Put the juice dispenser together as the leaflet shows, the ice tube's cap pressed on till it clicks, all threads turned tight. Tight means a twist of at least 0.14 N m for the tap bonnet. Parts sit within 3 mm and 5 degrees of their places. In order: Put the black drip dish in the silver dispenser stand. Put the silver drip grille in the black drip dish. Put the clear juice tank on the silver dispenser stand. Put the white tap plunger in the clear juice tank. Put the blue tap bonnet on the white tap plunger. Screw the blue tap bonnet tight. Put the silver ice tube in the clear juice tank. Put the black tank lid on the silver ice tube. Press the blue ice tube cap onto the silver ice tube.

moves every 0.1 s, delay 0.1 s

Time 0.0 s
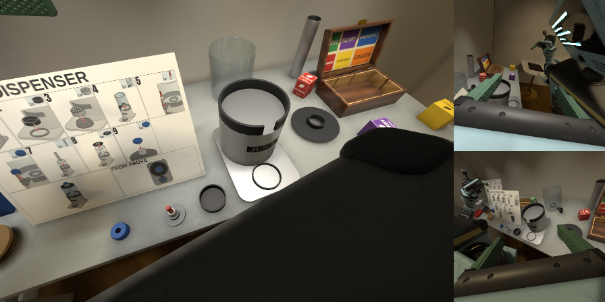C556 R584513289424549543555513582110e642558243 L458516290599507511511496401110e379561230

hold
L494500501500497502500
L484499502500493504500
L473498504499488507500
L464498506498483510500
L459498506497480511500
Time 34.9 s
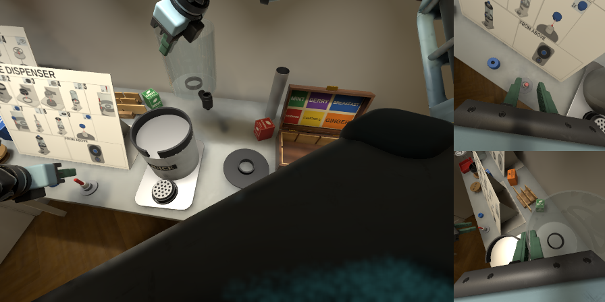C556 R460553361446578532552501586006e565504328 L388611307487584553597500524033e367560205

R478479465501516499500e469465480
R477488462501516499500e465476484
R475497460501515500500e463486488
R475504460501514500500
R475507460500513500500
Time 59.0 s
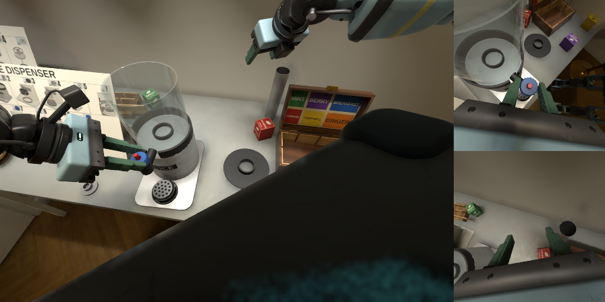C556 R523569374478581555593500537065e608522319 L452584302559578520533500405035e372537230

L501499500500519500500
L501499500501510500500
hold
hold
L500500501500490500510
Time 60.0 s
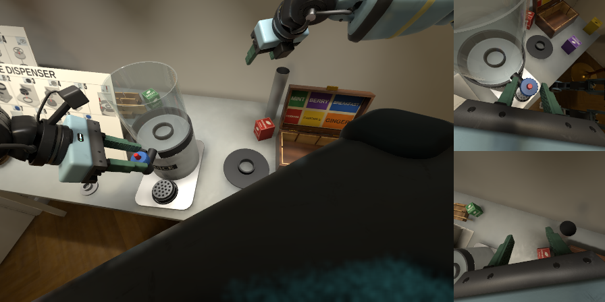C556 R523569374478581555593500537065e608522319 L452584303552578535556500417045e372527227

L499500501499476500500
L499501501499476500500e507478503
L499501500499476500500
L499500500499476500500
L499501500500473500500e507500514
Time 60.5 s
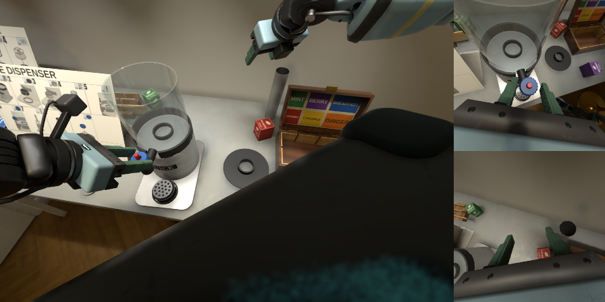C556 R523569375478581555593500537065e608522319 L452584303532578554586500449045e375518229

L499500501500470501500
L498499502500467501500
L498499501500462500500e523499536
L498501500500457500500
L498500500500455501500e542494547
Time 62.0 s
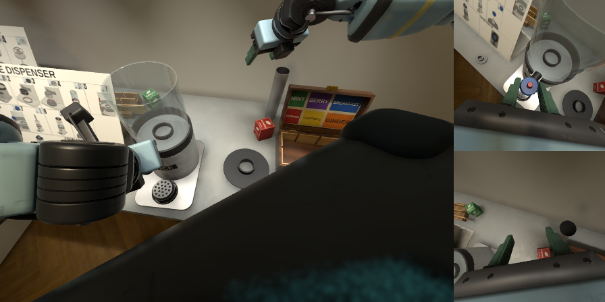C556 R523569374478581555593500537065e608522319 L451583303485577561597500524035e389516249

L502502499500539499500e467505459
L502502499499539499500
L502502499499537500500e481498467
Re500497499 L502502499500532499500e491491476
L502502499500527499500
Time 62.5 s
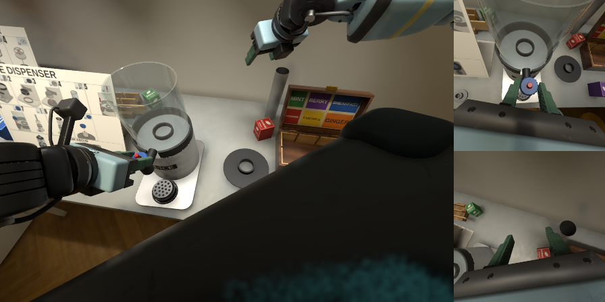C556 R523569375478581555593500537065e608522319 L452584303527578557590500457035e377516231

L501502499500524500500
R500497501500500500500 L500501501500523500500
L500501501500522500500
L500501501500521500500e491522499
Re500502501 L500501500500522500500e489537501
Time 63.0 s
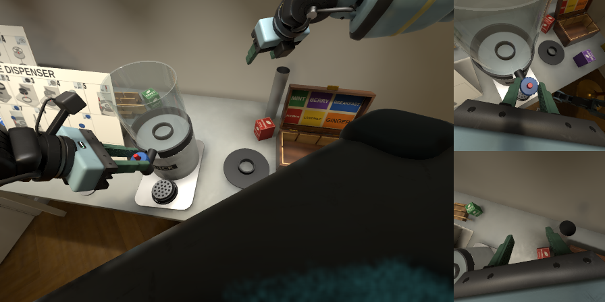C556 R524568374478581554593500537065e608521318 L452584302547578542567500426035e375514227

L500501500501526500500e491546504
R500501500 L501501500501530500500e497545511
L501501500501528500500
L501501500501523500500
L501501500501514500500
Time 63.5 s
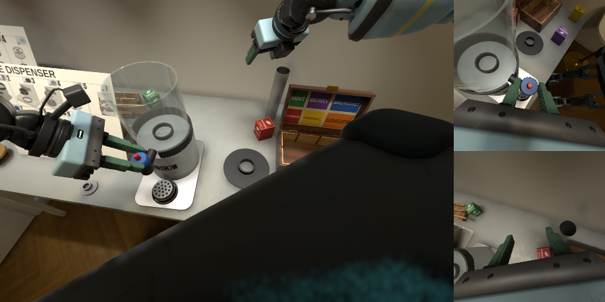C556 R523569374478581554593500537065e608522319 L452584302562578512520499402035e373536232

hold
L500501500501501500500
hold
L501501500501500500510
L501501501500493500500
L500500501500484500500
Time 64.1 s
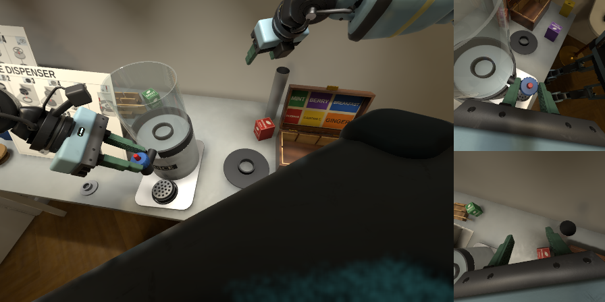C556 R523569374478581554593500537065e608522319 L453584302562578510516500401041e374537233

L499499501500477500500e495482486
L499500500500474500500
L500500501500473500500
L500500501500473500500
L500500501500475500500e504476498
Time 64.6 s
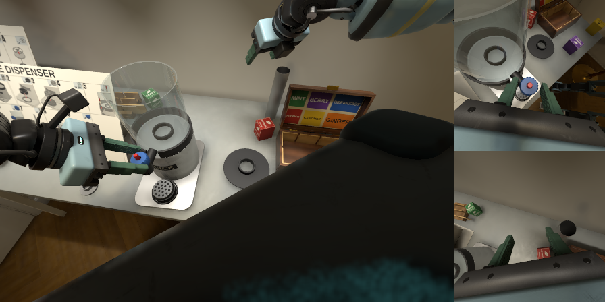C556 R523568374478581554593500537065e608522319 L452584302553578534554500416045e372528227

L500500500499476500500
L499500500499476500500e506486506
L498501500499475500500
L499500501500472500500
L499499501500469500500
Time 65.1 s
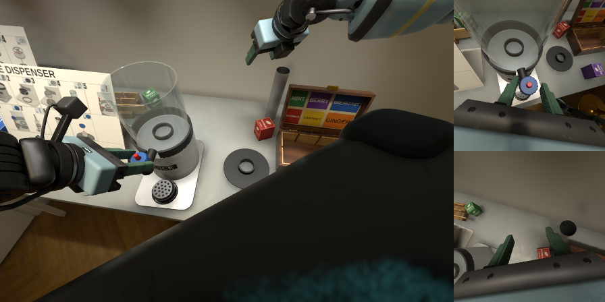C556 R523568374478581554593500537065e608522319 L452584302529578555589500454045e375520230

L499500501500466500500e517500530
L498500501500461501500
L498500501500457501500e535493546
L498500500499454500500
L498499500500457500500
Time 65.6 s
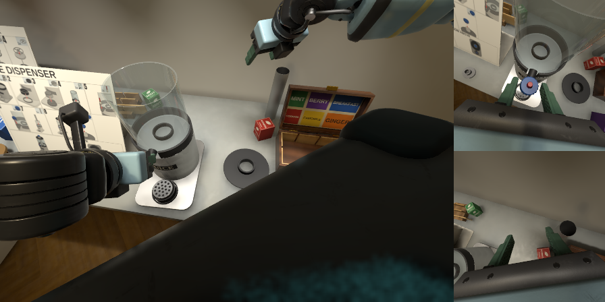C556 R523569374479581554593500537065e608522319 L451584303485578561597500524045e390519251

L499500499500466501500e533499530
L499500499499477501487
hold
L500501499500502500500
L500501500500512500494
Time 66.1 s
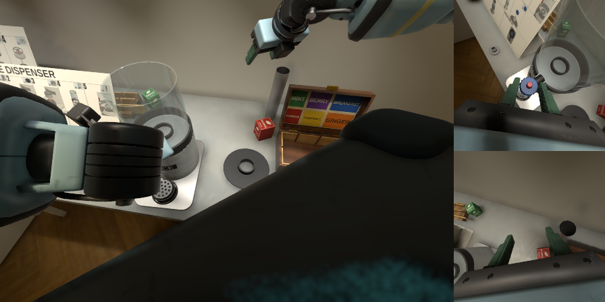C556 R523569374478581554593500537065e608522319 L451583302460578549578500563036e399519259

L500501500500522500500
L501501500500531499500e469499472
L501502500500537499500
L502502500499539500500e464505461
L502502499499539499500e467504458
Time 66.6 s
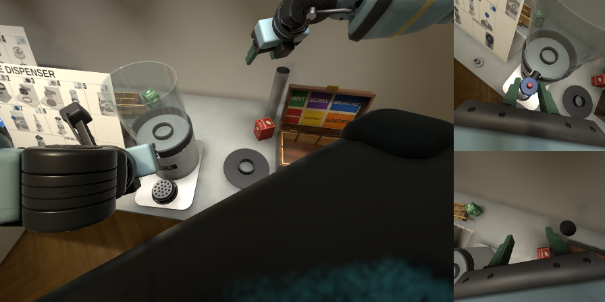C556 R523569374478581554593500537065e608522319 L451583303485577562597500523035e388519249

L502502499500539499500
L502502499500537499500e480498465
L501502499499532499500e490490476
L501501500499527500500
L501502500500525500500
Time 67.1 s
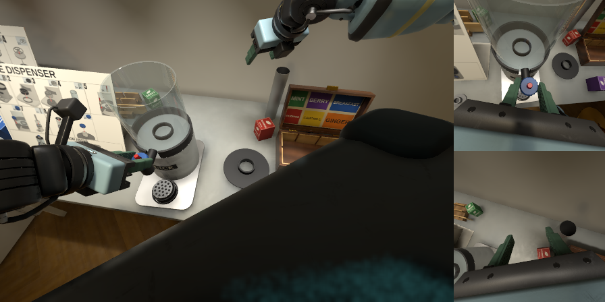C556 R523569374478581554593500537065e608522319 L452584303530578555588500452035e375518229

L500502500500524499500
L500501500500523499500
L500502500500522500500e493523499
L500501500501524500500e492539502
L500501500501528500500e494546506
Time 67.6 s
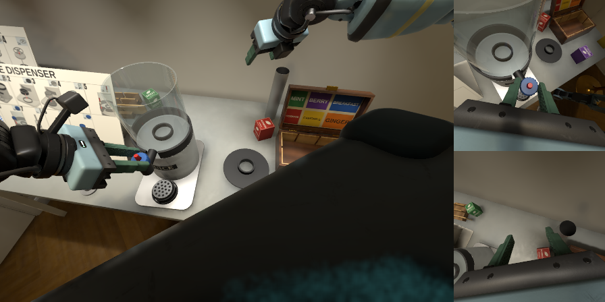C556 R523569374478581554593500537065e608522319 L452584302549578539562500421035e373522227

L500501500501529500500
L500501500501526500500
L501501500501520500500
L501501500501512500500
hold
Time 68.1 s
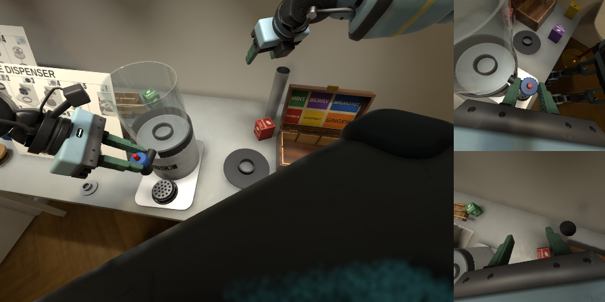C556 R523568374478581554593500537065e608522318 L452584302562578510517500401035e373537233

hold
L500501501500491500510
L500501501500482500500
L500500501500475500500e494483484
L500500501500471500500e498468487
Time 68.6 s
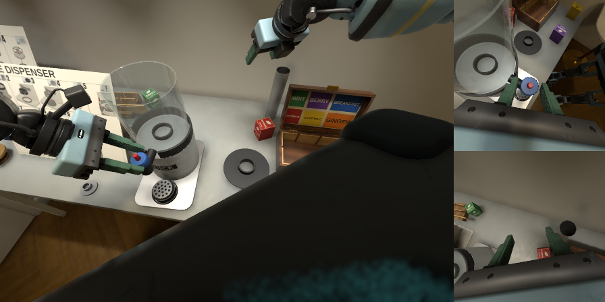C556 R523568374478581554593500537065e608522318 L452584302559578520533500406045e372534229

L500500501500471500500e504455492
L499500500500474500500e507459496
L499499501500477500500
L499501500499479500500e508478503
L499501500499478500500
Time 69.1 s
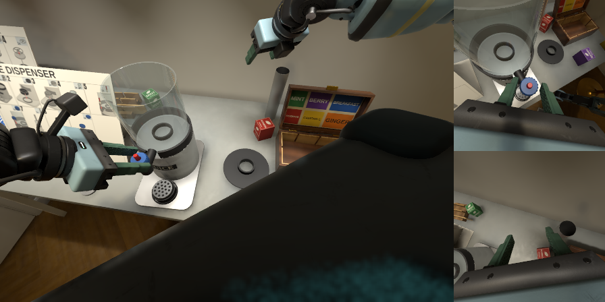C556 R523569374478581554593500537065e608522319 L452585303543578546573500432045e375516228

L499500500500476500500
L499500501500474500500e506502513
L499499501500471500500
L499499501500466500500
L498500501500462500500e523498536
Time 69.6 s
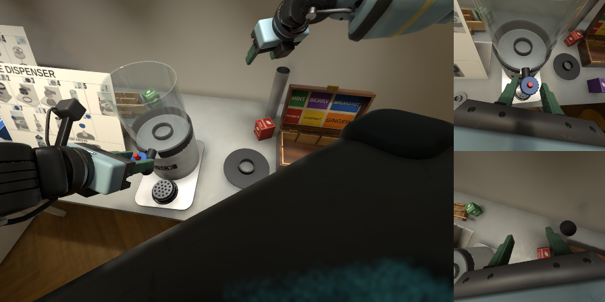C556 R524568374478581554593500537065e608522319 L452584302516578561597500475045e380516236

L498500501499460500500
L498499500499459501500e537495543
L498501499499459501500
L499500499500462501500e536498534
L499500499500470500500
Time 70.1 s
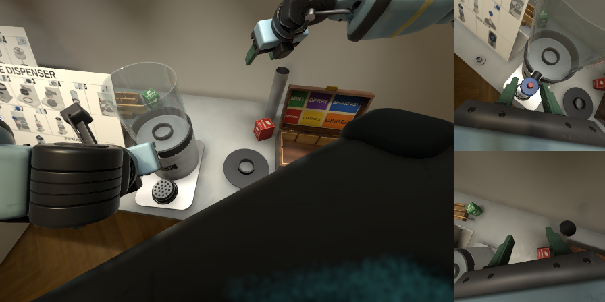C556 R523569375479581554593500537065e608522319 L451584303470578555588500548045e398515257

L500500499500480500487
hold
L500501500500503500500
L500501500500513500494
L500501500500522500500e481496484
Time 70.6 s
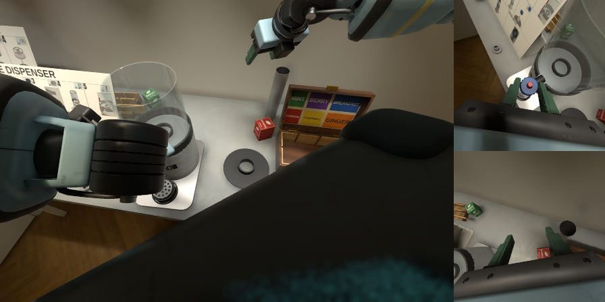C556 R523569374478581554593500537065e608522319 L451584302460578549577500564035e400515259

L500501501499532500500
L501501501499538500500e463502466
L501502500500540500500e462504461
L502502499500541500500
L502502499500541499500e471504458
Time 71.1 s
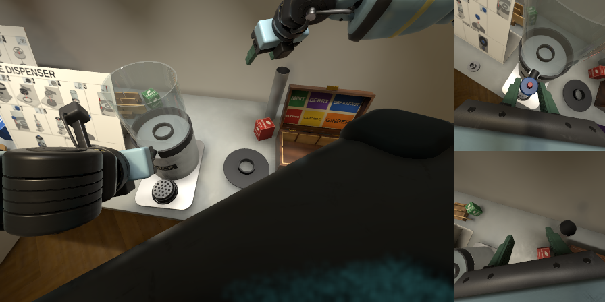C556 R523569374478581554593500537065e608522319 L451584303497577563600500504035e382516241

L502502499500538499500e481496465
L502502499499532500500
L502501500499527500500e497489486
L501501500500525499500
L500501500500523499500e501490494
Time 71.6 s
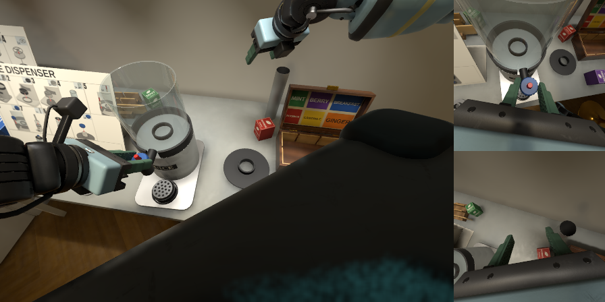C556 R523569374478581554593500537065e608522319 L452584302534578552583500445035e377512228

L500501500500520500500e498503498
L500501501501519500500e491524499
L500502500501521500500e487536499
L500501500501525500500e489546503
L500501500500529500500e494548509
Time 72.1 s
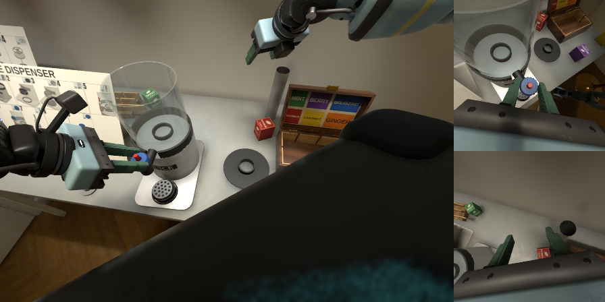C556 R523568374478581554593500537065e608522319 L452584302551578537559500419035e374519227

L500501500501528500500
L501501499501524500500
L501501500501517500500
hold
hold
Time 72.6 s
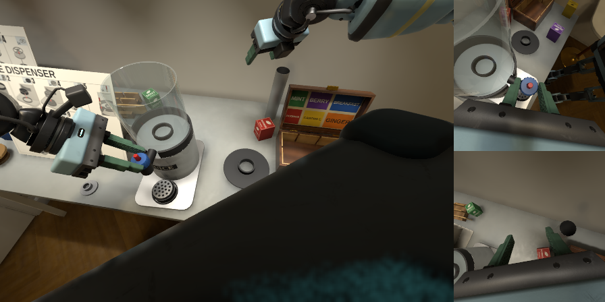C556 R523569374478581554593500537065e608522319 L452584302562578509516499401035e374535233

hold
L501501501500492500510
L500501501500483500500
L500501501500476500500e495481485
L499500501500472500500
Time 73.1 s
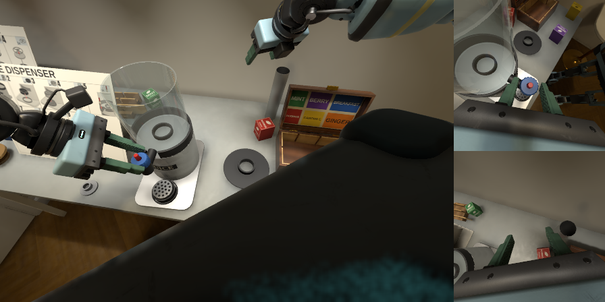C556 R523569374478581554593500537065e608522319 L452585302560578520532499405045e372531229

L499499501500472500500
L500500500500474500500
L500500500500476500500e506476500
L500500500500477500500e508476503
L499500500499476500500
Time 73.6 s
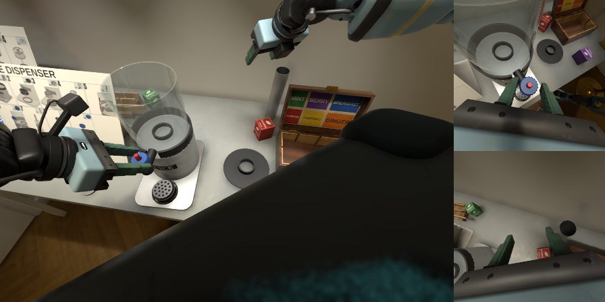C556 R523569374478581554593500537065e608522319 L452585302543578546573500432045e374518227

L499500500499475500500
L499500501500474500500
L499500501500471500500e510503521
L498500501500465500500
L498500501500461501500e525498539
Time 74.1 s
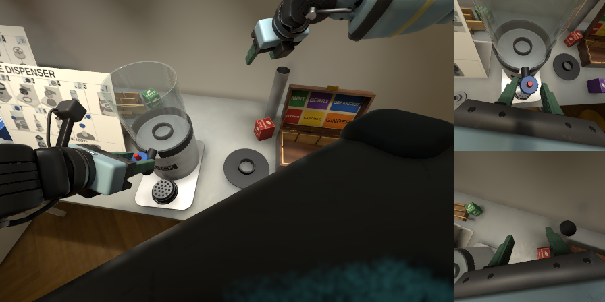C556 R523568374479581554593500537065e608522319 L452584302519578560595500470045e377518233

L498500501499460501500
L499500500499459500500e536494542
L498500499500459500500
L498499499500463501500
L499500499499471501500e530500524
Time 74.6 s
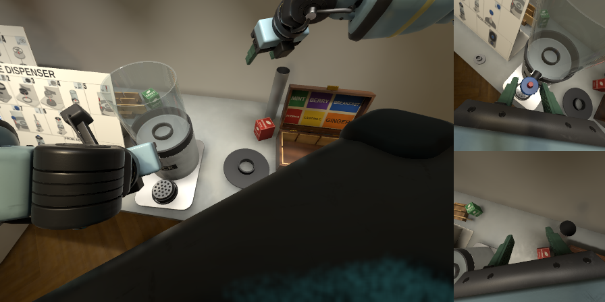C556 R523568374479581554593500537065e608522319 L451584302470578555587499549045e397518257

L500500500500481500487
L500500500500492500500
L499500500500504500500
L500501500500514500494
L500501500500524500500
